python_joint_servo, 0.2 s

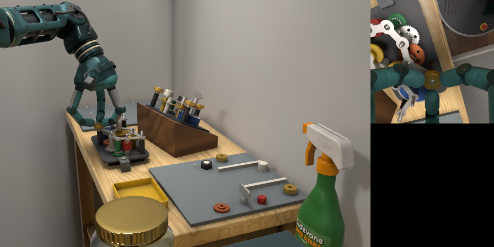R joints -62 -6 96 -40 -89 -91, 267 201 66, 0 0 -100, -89 45 0, 21, tips 0 -19 136, 17 10 136, -16 9 136. Torso joints 840. Base. Camera 457 -701 379, 1 95 -32, 100 -1 1
arm.servo_j([-1.076, -0.099, 1.673, -0.695, -1.554, -1.594])
arm.gripper.move(0.021)
arm.move_thumb(0.000, -0.019, 0.136)
arm.move_index(0.017, 0.010, 0.136)
arm.move_middle(-0.016, 0.009, 0.136)
torso.move(0.840)
base.move(0.000, 0.000, 0.000)

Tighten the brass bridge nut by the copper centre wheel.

arm.servo_j([-1.032, -0.199, 1.765, -0.608, -1.203, -2.041])
arm.gripper.move(0.024)
arm.move_thumb(0.000, -0.020, 0.136)
arm.move_index(0.018, 0.010, 0.136)
arm.move_middle(-0.018, 0.010, 0.136)
base.move(0.000, 0.000, -0.001)
